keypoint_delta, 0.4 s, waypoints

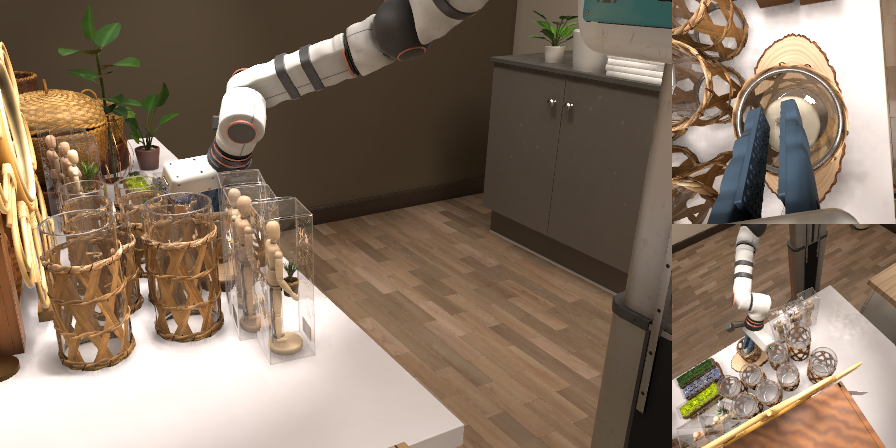R -210 380 1047, -34 82 45, 79 0 61, 15. Camera 1290, 0 37 93, 100 1 0

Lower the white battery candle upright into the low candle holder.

R505468502494494506495494505
